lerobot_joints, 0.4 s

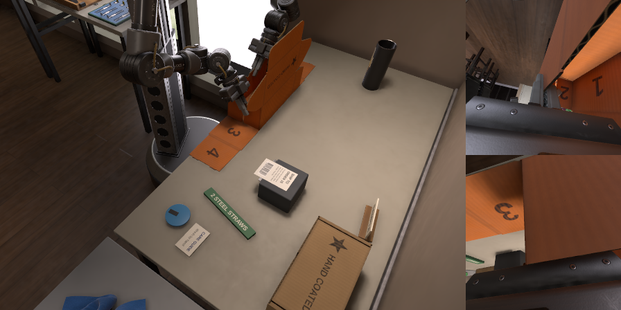R joints -6 37 -60 112 57 -64 35, 341 -309 67, 51 -22 -83, 40 92 1, 3. L joints 31 0 -55 71 -72 -26 16, 336 -118 102, -29 -58 -76, 92 -39 -5, 3. Torso joints 931. Base. Camera 463 -1210 884, -12 64 -76, 98 20 1
{"right_j1.pos": -6.0, "right_j2.pos": 37.1, "right_j3.pos": -59.7, "right_j4.pos": 112.2, "right_j5.pos": 57.4, "right_j6.pos": -64.2, "right_j7.pos": 34.5, "right_grip.pos": 3, "left_j1.pos": 30.5, "left_j2.pos": 0.1, "left_j3.pos": -55.1, "left_j4.pos": 71.4, "left_j5.pos": -72.4, "left_j6.pos": -26.4, "left_j7.pos": 15.6, "left_grip.pos": 3, "t1.pos": 931.0, "forward.pos": 0.0, "left.pos": 0.0, "turn_left.pos": 0.0}

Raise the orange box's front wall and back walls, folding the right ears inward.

{"right_j1.pos": -6.1, "right_j2.pos": 36.9, "right_j3.pos": -59.8, "right_j4.pos": 111.2, "right_j5.pos": 57.4, "right_j6.pos": -63.6, "right_j7.pos": 34.7, "right_grip.pos": 5, "left_j1.pos": 29.5, "left_j2.pos": 0.8, "left_j3.pos": -55.0, "left_j4.pos": 73.7, "left_j5.pos": -71.7, "left_j6.pos": -27.1, "left_j7.pos": 15.7, "left_grip.pos": 5, "t1.pos": 930.3, "forward.pos": 0.1, "left.pos": 0.0, "turn_left.pos": 0.0}
